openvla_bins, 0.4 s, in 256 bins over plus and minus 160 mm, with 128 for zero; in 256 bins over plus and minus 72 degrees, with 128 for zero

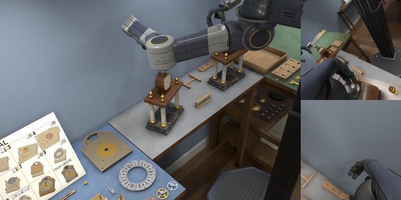R 346 -392 1631, 6 77 63, -68 -43 59, 56, tips 15 11 125, 24 82 125, 6 82 125, -10 40 66, -22 39 59. L 53 -145 1356, 6 78 63, -96 21 -16, 19, tips 15 -29 125, 24 -62 126, 6 -63 126, -10 -42 56, -22 -42 51. Base. Camera 1889, -7 -77 -63

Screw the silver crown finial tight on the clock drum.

128 128 127 128 128 128 151 128 128 128 128 128 128 128 128 128 128 128 128 128 128 128 127 129 127 124 67 78 68 128 129 128 128 126 128 128 125 128 128 128 128 128 128 128 128 128 128
